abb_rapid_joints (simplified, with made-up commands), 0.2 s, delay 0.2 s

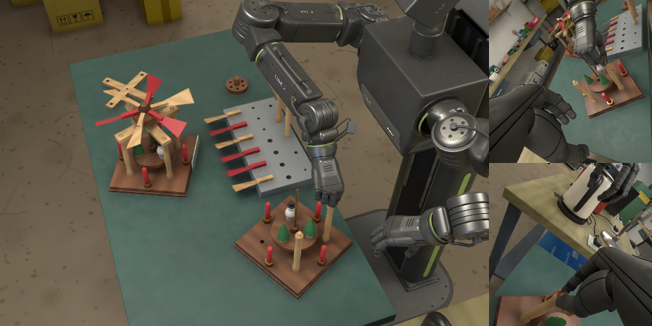R joints 107 7 -99 113 85 -41 32, 327 172 179, -3 5 -100, 14 99 4, 0, tips 14 29 105, 13 46 106, 5 37 57, -8 34 51, -18 34 46. L joints 63 124 -50 129 134 -63 -38, 294 371 264, 0 0 -100, -71 70 -1, 36, tips 12 -15 104, 18 -63 105, 3 -64 105, -10 -64 102, -23 -66 92. Torso joints 665. Base. Camera 764 866 1233, -21 -62 -75, -94 33 -1
T_ROB_R: MoveAbsJ [106.6,7.2,-99.2,113.0,84.6,-40.8,31.8], v10, fine, tool0;
T_ROB_R: g_MoveTo 0.0;
T_ROB_R: Set_thumb [13.8,29.1,105.0];
T_ROB_R: Set_index [13.5,46.0,106.2];
T_ROB_R: Set_middle [5.2,37.2,56.9];
T_ROB_R: Set_ring [-8.2,34.5,50.7];
T_ROB_R: Set_little [-18.0,34.0,45.5];
T_ROB_L: MoveAbsJ [63.5,123.6,-49.8,129.0,134.1,-63.4,-37.9], v10, fine, tool0;
T_ROB_L: g_MoveTo 35.8;
T_ROB_L: Set_thumb [12.1,-15.2,104.4];
T_ROB_L: Set_index [17.6,-63.2,105.2];
T_ROB_L: Set_middle [3.5,-63.9,104.8];
T_ROB_L: Set_ring [-10.4,-64.2,102.2];
T_ROB_L: Set_little [-23.3,-65.8,91.5];
Set_torso [664.8];
Set_base [0.0,0.0,0.0];

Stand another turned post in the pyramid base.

T_ROB_R: MoveAbsJ [105.8,6.9,-100.0,113.0,83.2,-40.3,32.4], v20, fine, tool0;
T_ROB_R: Set_thumb [13.7,40.2,102.0];
T_ROB_R: Set_index [15.4,34.1,102.3];
T_ROB_R: Set_middle [5.2,37.2,54.9];
T_ROB_R: Set_ring [-8.2,35.5,48.7];
T_ROB_R: Set_little [-18.0,35.0,43.5];
T_ROB_L: MoveAbsJ [63.4,123.5,-49.7,128.9,134.0,-63.5,-37.9], v10, fine, tool0;
T_ROB_L: g_MoveTo 35.9;
T_ROB_L: Set_thumb [12.0,-14.9,104.4];
T_ROB_L: Set_index [17.6,-62.9,105.3];
T_ROB_L: Set_middle [3.5,-63.8,104.8];
T_ROB_L: Set_ring [-10.5,-64.8,102.2];
Set_base [-0.1,-0.2,0.0];
